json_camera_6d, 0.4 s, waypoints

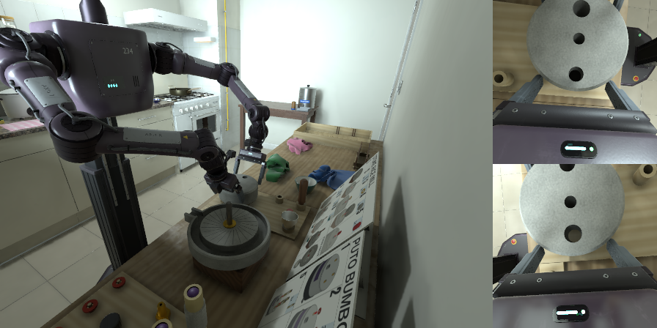R -68 118 854, 20 65 73, 87 22 -44, 110. L 2 62 966, -24 97 1, -87 -22 44, 110. Base. Camera 537, 1 -91 -42
{"right": {"position": [-0.068, 0.118, 0.854], "rotation": [0.450, -0.726, 0.519, 0.869, 0.224, -0.441], "gripper": 0.110}, "left": {"position": [0.002, 0.062, 0.966], "rotation": [-0.426, -0.096, -0.899, -0.873, -0.218, 0.437], "gripper": 0.110}, "base": [0.000, 0.000, 0.000]}

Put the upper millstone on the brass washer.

{"right": {"position": [-0.061, 0.072, 0.833], "rotation": [0.439, -0.762, 0.475, 0.866, 0.218, -0.451], "gripper": 0.110}, "left": {"position": [-0.008, 0.033, 0.916], "rotation": [-0.422, -0.145, -0.895, -0.870, -0.213, 0.444], "gripper": 0.109}, "base": [0.000, 0.000, 0.000]}
